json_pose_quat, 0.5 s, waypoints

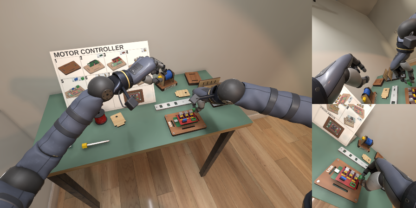R 513 -287 87, 7 1 -100, 100 2 7, 1, tips 15 36 124, 16 58 125, 7 45 63, -10 42 56, -22 42 51. L 563 -146 242, 35 -68 -65, -29 57 -76, 5, tips 15 -32 124, 15 -62 126, 6 -44 74, -10 -40 66, -21 -39 60. Base. Head -14 46. Camera 128 -19 558, 68 -16 -71, -23 -97 0
{"right": {"position": [0.513, -0.287, 0.087], "rotation": [0.020, 0.698, 0.715, 0.026], "gripper": 0.001, "thumb": [0.015, 0.036, 0.124], "index": [0.016, 0.058, 0.125], "middle": [0.007, 0.045, 0.063], "ring": [-0.010, 0.042, 0.056], "little": [-0.022, 0.042, 0.051]}, "left": {"position": [0.563, -0.146, 0.242], "rotation": [0.098, -0.212, 0.882, -0.410], "gripper": 0.005, "thumb": [0.015, -0.032, 0.124], "index": [0.015, -0.062, 0.126], "middle": [0.006, -0.044, 0.074], "ring": [-0.010, -0.040, 0.066], "little": [-0.021, -0.039, 0.060]}, "base": [0.000, 0.000, 0.000], "head": [-0.236, 0.796]}

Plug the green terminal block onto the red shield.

{"right": {"position": [0.494, -0.280, 0.066], "rotation": [0.017, 0.698, 0.716, 0.024], "gripper": 0.000, "thumb": [0.017, 0.047, 0.121], "index": [0.018, 0.047, 0.122], "middle": [0.007, 0.044, 0.063], "little": [-0.021, 0.042, 0.051]}, "left": {"index": [0.015, -0.061, 0.126], "middle": [0.006, -0.043, 0.074], "ring": [-0.010, -0.040, 0.067]}}
